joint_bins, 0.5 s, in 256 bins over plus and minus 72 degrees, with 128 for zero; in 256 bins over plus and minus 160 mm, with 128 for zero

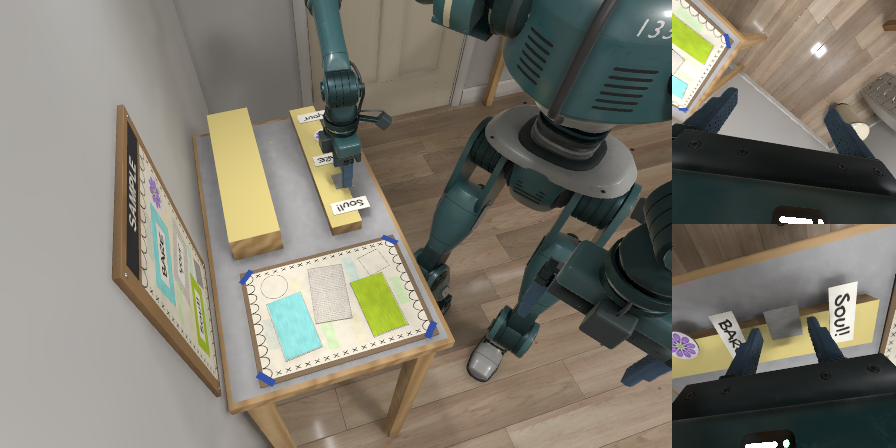R joints 29 86 -61 134 -115 70 -97, 267 -327 58, 1 1 -100, 52 85 1, 57. L joints 104 45 -95 106 -79 92 -119, 440 180 268, 0 0 -100, 0 100 0, 110. Torso joints 429. Base. Camera 752 110 728, -44 -42 -80, -67 74 -2

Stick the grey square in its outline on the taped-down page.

125 125 126 125 123 125 129 131 128 128 128 128 128 128 128 255 128 128 128 128
